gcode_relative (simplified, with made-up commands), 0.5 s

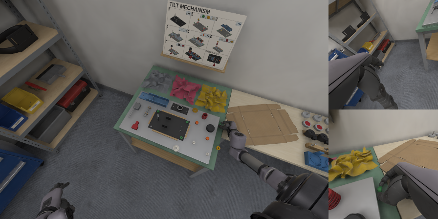R 306 -585 772, 61 9 -79, -2 -99 -12, 5, tips 15 32 124, 22 62 126, 5 44 74, -11 40 67, -27 37 60. L 456 339 889, 0 0 -100, -100 0 0, 96, tips 15 12 123, 26 -105 124, 5 -106 125, -16 -106 122, -40 -102 103. Base. Head -36 60. Camera 214 -39 1668, 41 -29 -87, -58 -81 0

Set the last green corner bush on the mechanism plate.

T1 G91 G1 X0.7 Y0.1 Z11.7 A-0.6 B1.7 C1.5 S0.0
T1 M100 (thumb) 0.2 4.5 -1.8
T1 M100 (index) -0.3 -4.6 -2.5
T1 M100 (middle) 0.0 0.0 -2.4
T1 M100 (ring) 0.0 0.0 -3.3
T1 M100 (little) 0.0 0.0 -3.3
